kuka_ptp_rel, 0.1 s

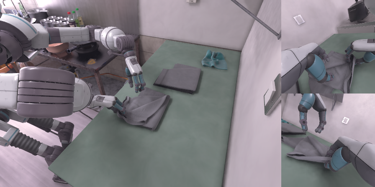R joints 132 16 -137 132 -161 102 -28, 623 -27 39, 52 2 -85, 82 -28 50, 10, tips 21 43 153, 30 73 154, 6 74 154. L joints 94 52 -64 111 84 -53 1, 703 79 129, -2 -22 -97, -58 79 -17, 50, tips 22 -23 153, 30 -93 155, 6 -93 155. Torso joints 389. Base. Camera 785 -590 697, -6 73 -68, 100 3 -5

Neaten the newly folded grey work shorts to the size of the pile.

R: PTP_REL {A1 -0.08, A2 -0.02, A3 0.48, A4 0.52, A5 0.71, A6 0.17, A7 0.07}
R: GRIP(13.9)
R: SET_thumb({thumb_x 0.1, thumb_y -3.3, thumb_z 0.8})
R: SET_index({index_x 0.0, index_y 3.7, index_z 0.0})
R: SET_middle({middle_x 0.0, middle_y 2.6, middle_z 0.1})
L: GRIP(49.4)
